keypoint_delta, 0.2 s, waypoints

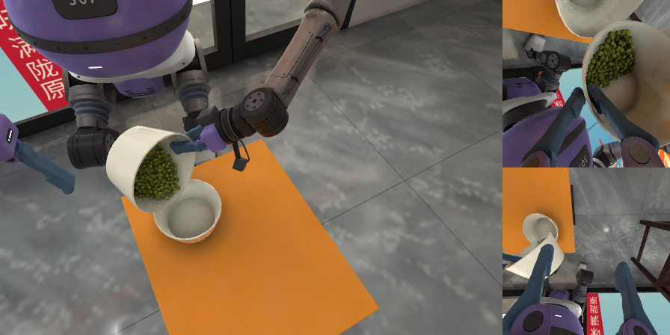R -306 385 213, 0 100 0, -98 0 -21, 100. L -145 547 415, -84 54 6, -22 -24 -95, 5. Camera 1159, 1 84 55, 100 -1 0

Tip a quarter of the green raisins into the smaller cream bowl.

R500500500 L505500498499499503497497494
